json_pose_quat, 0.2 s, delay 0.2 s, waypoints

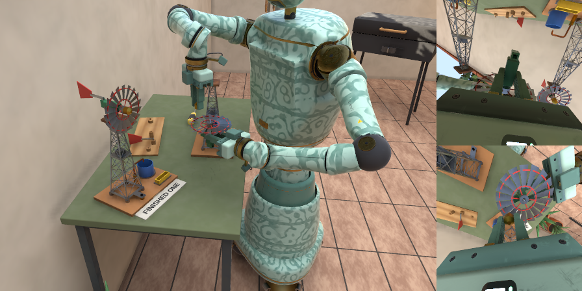R 445 31 289, 0 -1 -100, -11 99 -1, 21. L 420 76 192, 33 -94 -3, 94 33 0, 21. Base. Camera 860 940 729, -41 -76 -51, -88 47 0
{"right": {"position": [0.445, 0.031, 0.289], "rotation": [0.001, -0.056, 0.998, -0.004], "gripper": 0.021}, "left": {"position": [0.420, 0.076, 0.192], "rotation": [0.568, 0.415, 0.586, -0.402], "gripper": 0.021}, "base": [0.000, 0.000, 0.000]}

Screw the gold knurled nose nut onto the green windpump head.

{"right": {"position": [0.446, 0.067, 0.287], "rotation": [0.003, -0.121, 0.993, 0.000], "gripper": 0.000}, "left": {"position": [0.416, 0.076, 0.197], "rotation": [0.573, 0.409, 0.589, -0.397], "gripper": 0.000}, "base": [0.000, -0.001, -0.001]}
